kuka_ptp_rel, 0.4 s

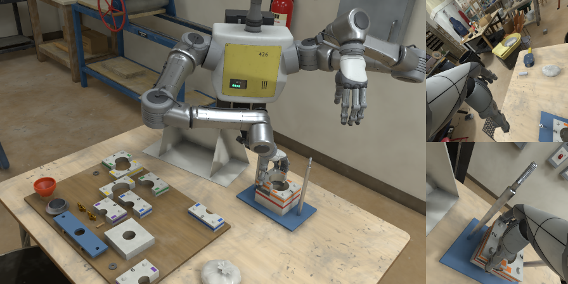R joints 73 32 -75 110 106 -63 -52, 455 63 105, 0 0 -100, -72 70 -1, 103, tips 9 -8 134, 24 113 135, 7 110 135, -11 110 132. L joints 85 64 -47 119 76 -99 70, 621 195 463, 0 0 -100, -100 0 0, 104, tips 9 10 133, 25 -112 135, 6 -113 135, -11 -113 131. Torso joints 672. Base. Camera 1613 -204 953, -85 4 -52, 2 100 6

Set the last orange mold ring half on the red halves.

R: PTP_REL {A1 -0.74, A2 -0.95, A3 -0.55, A4 -1.42, A5 -0.73, A6 0.20, A7 -0.86}
R: GRIP(87.6)
R: SET_ring({ring_x -0.2, ring_y -0.6, ring_z 0.3})
